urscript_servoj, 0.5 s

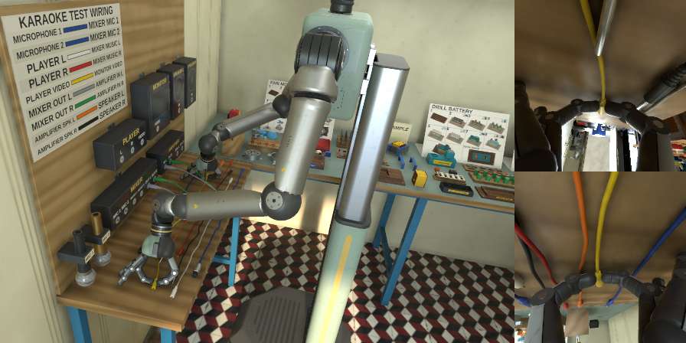R joints 22 16 -50 71 -27 -84 55, 501 -186 3, 17 -41 -90, 96 27 5, 5, tips 0 -14 129, 23 103 129, 0 9 131, -23 87 140. L joints -1 27 -14 81 -6 -83 34, 417 448 3, -5 45 -89, -97 -23 -6, 5, tips 0 15 128, 23 -102 129, 0 -8 130, -23 -89 140. Torso joints 935. Base. Camera 12 1140 821, 17 -86 -48, -97 -24 9
servoj([0.3870, 0.2826, -0.8807, 1.2390, -0.4625, -1.4593, 0.9599]) # right
rq_move(244) # right
set_thumb([0.000, -0.014, 0.129]) # right
set_index([0.023, 0.103, 0.129]) # right
set_middle([0.000, 0.009, 0.131]) # right
set_ring([-0.023, 0.087, 0.140]) # right
servoj([-0.0189, 0.4745, -0.2495, 1.4157, -0.1109, -1.4462, 0.6002]) # left
rq_move(244) # left
set_thumb([0.000, 0.015, 0.128]) # left
set_index([0.023, -0.102, 0.129]) # left
set_middle([0.000, -0.008, 0.130]) # left
set_ring([-0.023, -0.089, 0.140]) # left
set_torso([0.935])
set_base([0.000, 0.000, 0.0000])

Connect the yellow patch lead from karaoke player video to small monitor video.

servoj([0.3451, 0.2887, -0.8034, 1.3397, -0.5009, -1.5486, 0.9388]) # right
rq_move(255) # right
set_thumb([0.000, 0.002, 0.119]) # right
set_index([0.023, 0.092, 0.138]) # right
set_middle([0.000, -0.015, 0.113]) # right
set_ring([-0.023, 0.078, 0.146]) # right
servoj([-0.0495, 0.4743, -0.2051, 1.5005, -0.1266, -1.5122, 0.5811]) # left
rq_move(255) # left
set_thumb([0.000, -0.001, 0.118]) # left
set_index([0.023, -0.092, 0.138]) # left
set_middle([0.000, 0.014, 0.114]) # left
set_ring([-0.023, -0.082, 0.143]) # left
